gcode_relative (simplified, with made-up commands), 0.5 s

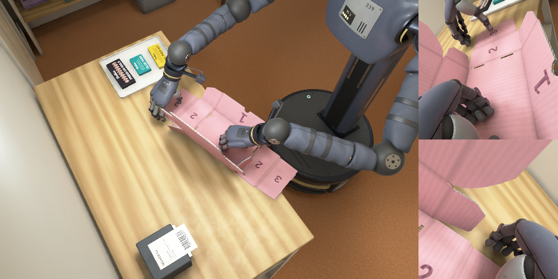R 696 -166 807, -10 -3 -99, 95 30 -11, 69, tips 15 5 125, 21 89 125, 4 89 125, -13 90 122, -28 92 108. L 570 59 796, -2 -7 -100, -65 76 -4, 28, tips 13 -30 122, 21 -73 125, 4 -71 124, -12 -75 121, -28 -77 109. Base. Camera 938 506 1891, -24 -41 -88, -86 52 -1

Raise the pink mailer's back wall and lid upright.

T1 G91 G1 X-2.5 Y-1.3 Z-7.1 A-0.3 B0.1 C0.0 S69.3
T2 G91 G1 X0.0 Y0.0 Z0.0 A0.0 B0.0 C0.0 S37.8
